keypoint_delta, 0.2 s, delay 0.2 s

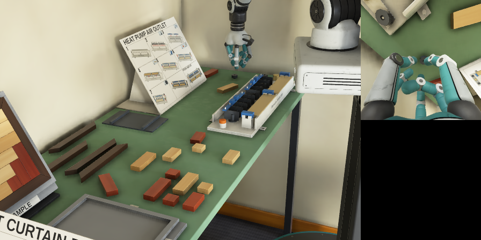R 226 625 2040, 0 100 0, -90 0 44, 32, tips 0 -27 147, 23 -7 147, -12 -17 93, -14 20 147, -25 -8 147. Base. Camera 688, -1 40 92, 100 3 0

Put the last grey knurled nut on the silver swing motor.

R500499500496501501504501497t500496500i506498500m522531548r497505500l496499500 B500500500
